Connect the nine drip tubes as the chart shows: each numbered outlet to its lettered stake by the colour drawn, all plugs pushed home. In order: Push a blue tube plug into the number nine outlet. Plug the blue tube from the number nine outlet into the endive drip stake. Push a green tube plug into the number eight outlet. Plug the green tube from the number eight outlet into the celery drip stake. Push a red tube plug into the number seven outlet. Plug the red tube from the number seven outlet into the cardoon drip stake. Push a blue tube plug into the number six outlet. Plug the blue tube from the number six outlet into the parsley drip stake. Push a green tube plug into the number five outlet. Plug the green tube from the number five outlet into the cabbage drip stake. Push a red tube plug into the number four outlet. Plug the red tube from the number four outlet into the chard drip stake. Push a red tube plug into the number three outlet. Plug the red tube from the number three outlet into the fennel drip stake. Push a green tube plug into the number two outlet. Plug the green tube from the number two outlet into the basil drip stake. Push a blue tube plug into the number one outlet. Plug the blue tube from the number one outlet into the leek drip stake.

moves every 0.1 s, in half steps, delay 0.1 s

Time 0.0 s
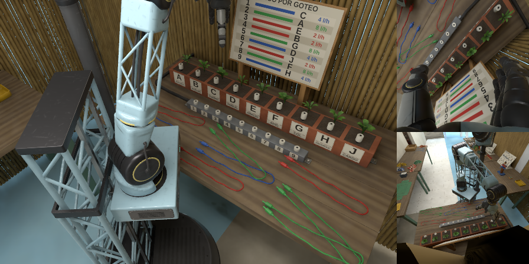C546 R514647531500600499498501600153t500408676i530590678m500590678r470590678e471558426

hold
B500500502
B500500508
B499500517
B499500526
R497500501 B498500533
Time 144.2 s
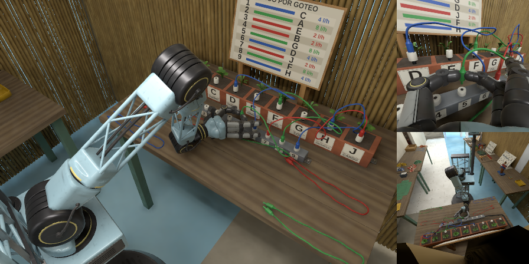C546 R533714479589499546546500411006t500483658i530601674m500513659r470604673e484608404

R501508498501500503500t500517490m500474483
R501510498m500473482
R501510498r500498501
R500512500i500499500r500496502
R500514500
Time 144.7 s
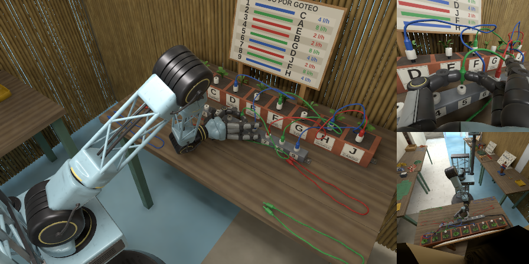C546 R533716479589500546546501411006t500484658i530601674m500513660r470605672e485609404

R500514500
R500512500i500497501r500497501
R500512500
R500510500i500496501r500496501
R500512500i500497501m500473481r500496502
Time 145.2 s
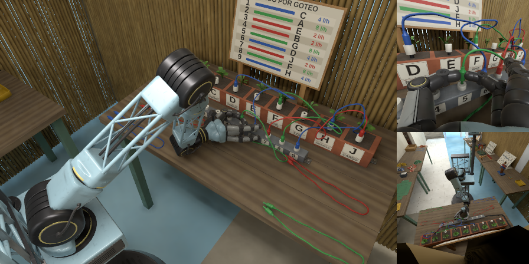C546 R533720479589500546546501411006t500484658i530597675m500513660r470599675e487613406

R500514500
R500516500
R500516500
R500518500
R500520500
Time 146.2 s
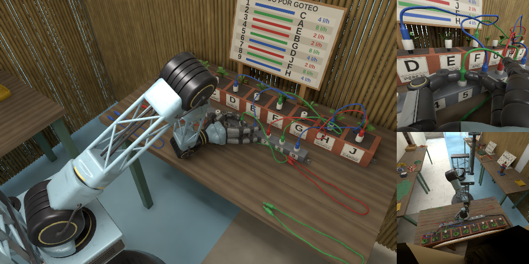C546 R533722479589500546546501411006t500484657i530594676m500513660r470595676e488615407

hold
hold
hold
hold
hold
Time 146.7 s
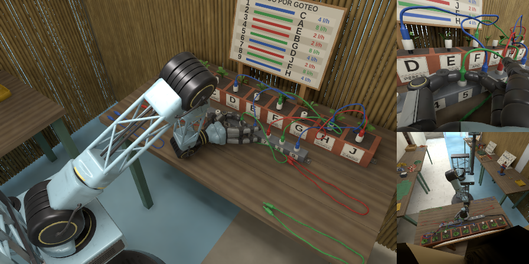C546 R533722479589500546546501411006t500484657i530594676m500513660r470595676e488615407

hold
hold
hold
hold
hold
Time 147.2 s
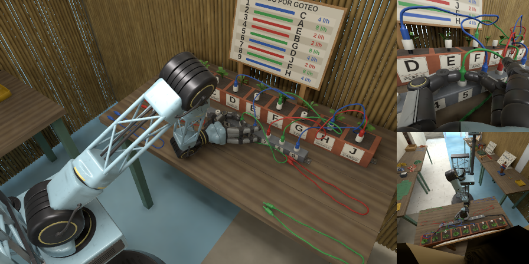C546 R533722479589500546546501411006t500484657i530594676m500513660r470595676e488615407

R500508500t500512493m500480488
R502506501t500504498m500493497
Rt500499500m500499500
R500506500m500501500
R496502498t500499500
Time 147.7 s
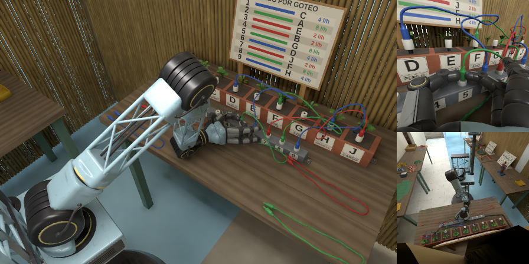C546 R533723479589500546546501411007t500483658i530594676m500514660r470595676e488615407

R491498495t500499500m500501500
R480492494t500496500m500503500
R469486495499498502500t500491501i500511494m500507500r500511494
R453474495497492510500t500493500i500520489r500517491
R437462496496488520500t500496500i500520489r500517490
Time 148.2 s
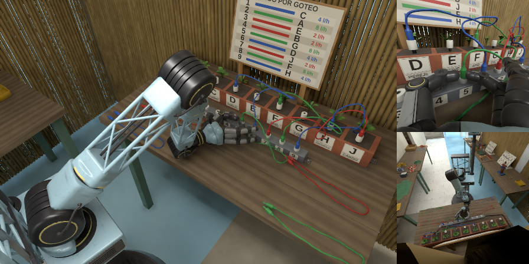C546 R528721478588502547547501412017t500478658i530599674m500518660r470600674e485610405

R435446504500486530500i500515490r500516489
R444440516506488537500i500512491r500511491
R465440532515498535500i500509492r500511491
R484446544525508529500i500507494
R503462549532514526500i500504497r500505496
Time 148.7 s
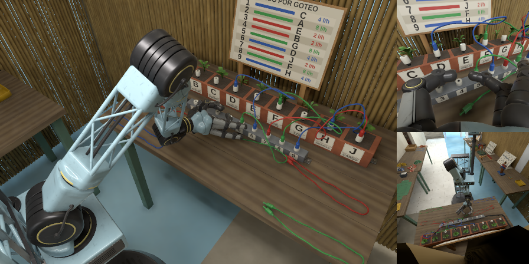C546 R515707482582520554550521416023t500476658i530622659m500521660r470621660e474591393

R515476544534518525500
R518488534534516525500
R516496526532514521500
R513500518527510517500
R510504515522508514500
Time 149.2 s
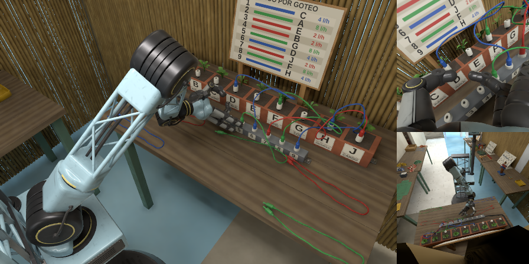C546 R518703492585523548530554421023t500476658i530625657m500521660r470625657e479594392

R508506511516506508500
R505508507509502505500
R503506504504500502500
R502502501
hold
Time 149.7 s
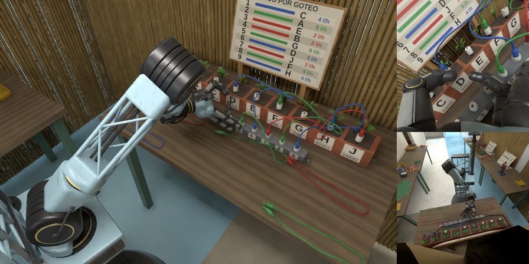C546 R520704494585523548524563426023t500476658i530625657m500521660r470625657e481597392

hold
hold
R504508509
R508518515
R508524515
R504522509
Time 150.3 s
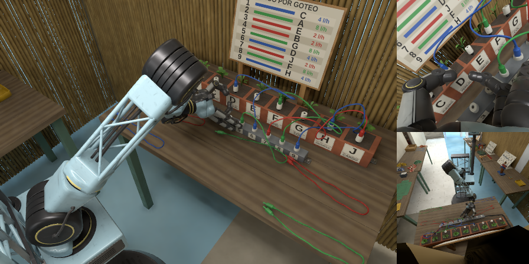C546 R521707496585523548524563426023t500476658i530625657m500521660r470625657e483601395

R501516503
R502516501
R500510500
hold
R498504495
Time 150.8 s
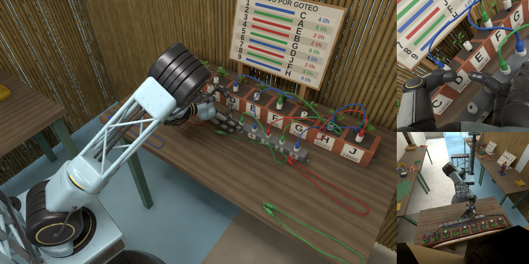C546 R521710497585523548524563426023t500476658i530625657m500521660r470624658e484603396

R494502486503500499500
R484502474r500502498
R477502463r500503497
R471502453r500504496
R469502452r500505495
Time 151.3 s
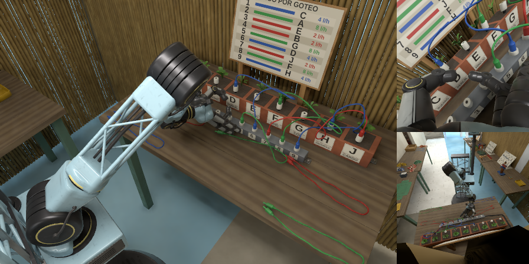C546 R518710492585523548525562426023t500476658i530625657m500521660r470622659e484602395

R474502459r500505496
R483500473r500504496
R492490485498504504500r500504496
R496478491491506509500r500506495
R497468492483508516500r500503498
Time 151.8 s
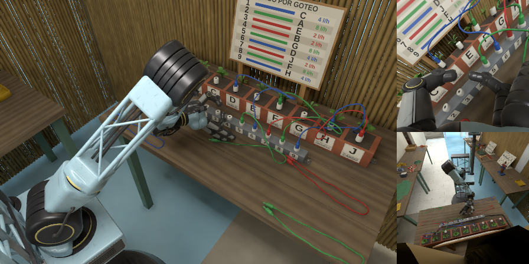C546 R513710484585523547524562426023t500476658i530625657m500521660r470624657e482598392

R497468489474512523500r500500501
R495474484471514530500r500497503e442432460
R492482480468516535500e458446455
R493494471470514541500e470460455
R491506466472514544500r500502498e477468458
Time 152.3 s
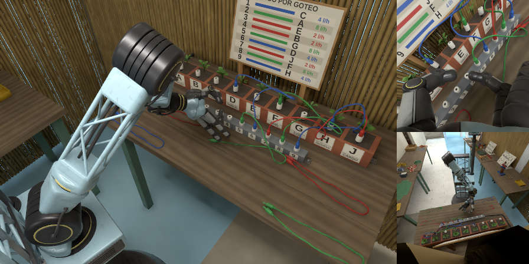C546 R512704480582549530504548412023t500476658i530625657m500521660r470624658e470583383

R488516458475512548500e487478457
R489526456478510550500
R493532458482508552500
R496534464484506552500
R498532470483502554500
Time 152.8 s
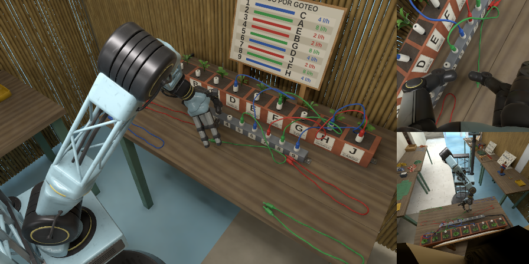C546 R508709469556582510480525405023t500476658i530625657m500521660r470623658e469579373

R500530475481500553500e580564460
R501528480482498552500e586576470
R503528486482498547500e580580481
R503524490486496540500
R502522492488496532500
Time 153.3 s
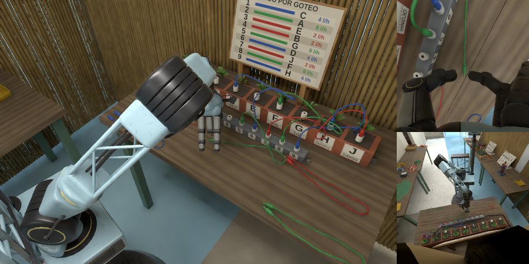C546 R507716463516599496474501404023t500476658i530625657m500521660r470623658e486593365

R501518494491498522500
R501516498494498515500
hold
R501504498
hold
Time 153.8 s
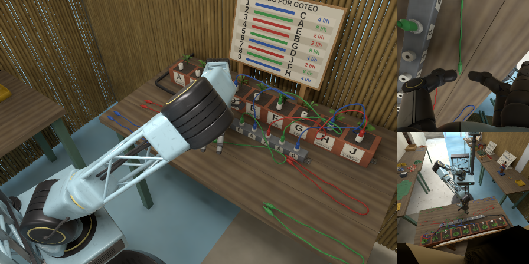C546 R507721462497599490477490403023t500476658i530625657m500521660r470623658e495604365

hold
hold
hold
R500498500
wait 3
R496512503
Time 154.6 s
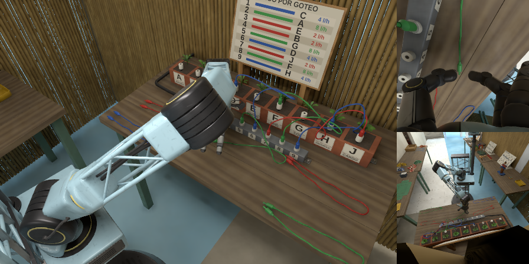C546 R507720462498599490477490403023t500476658i530625657m500521660r470623658e495604365

R491526504
R486546506
R484556505
R488556505
R494546503
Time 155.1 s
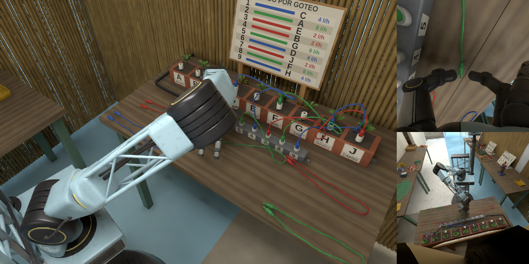C546 R504730463498599490477490403023t500476658i530625657m500521660r470623658e497608368

R498532499
R499522497
R500510500
hold
Rt500500501
hold
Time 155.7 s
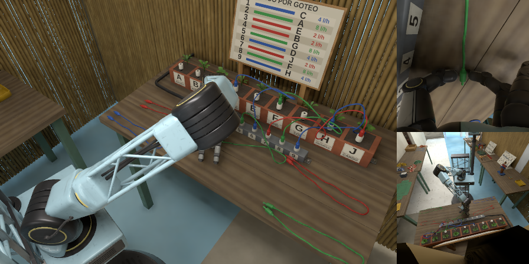C546 R504736464498600490477490403022t500477657i530625657m500521660r470623658e499611370

Rt500500502
hold
Rt500500502m500498500r500502498
Rt500504501m500495500
Rm500495500
Rm500495500r500502498
Rt500503501m500495500
Rt500503501m500495500
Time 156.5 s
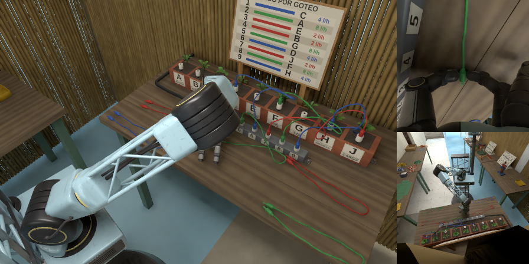C546 R504736464498600490477490403013t500481657i530625657m500516660r470622659e499611370

Rm500499500
Rt500500499m500496497r500502498
Rt500503497i500496503m500491494r500499501
Rt500500499i500495505m500495497r500498502
Rt500502499m500495498
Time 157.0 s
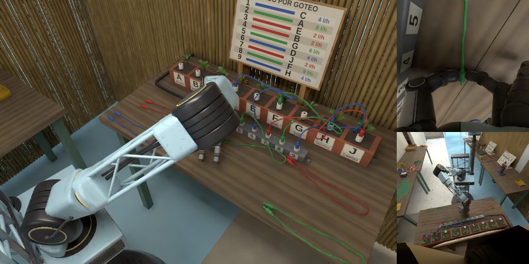C546 R504737464498600490477490403009t500482657i530622659m500513659r470621661e499611370

Rt500502500i500494504m500496499r500499501
Ri500496503
Ri500496503
hold
R500498500498500499500
R502486496498500495500
R506466497498500490500
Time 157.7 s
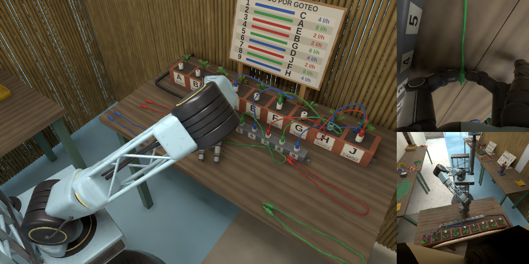C546 R504736463498599490477490403009t500481657i530615665m500513660r470619662e499611370

R515438490499498477500
R524420485498496465500
R531408480496492455500
R541404478497492451500e417408499
R549400476496492448500
